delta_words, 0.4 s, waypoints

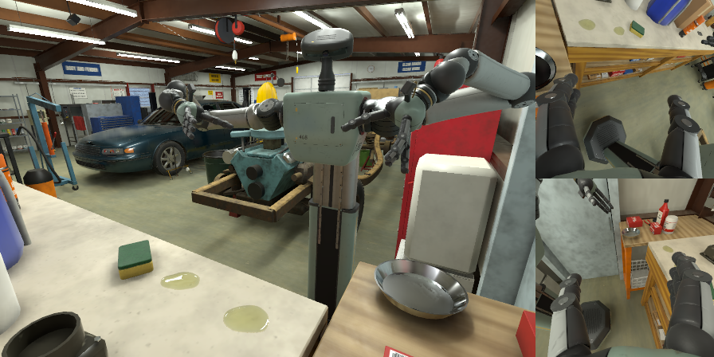R -180 83 844, 72 35 -60, -63 -4 -78, 126, tips 0 -75 145, 23 74 147, 0 74 147, -23 74 147. L 240 108 637, -78 61 -14, -48 -44 76, 126, tips 0 75 145, 23 -73 147, 0 -73 147, -23 -101 130. Camera 355, -1 29 96, 100 2 0

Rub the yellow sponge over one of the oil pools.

R left 1 L left 84 down 40 near 21 tipnear 1 cw 1 tipleft 5t500500500i500501500m500501500r500499499
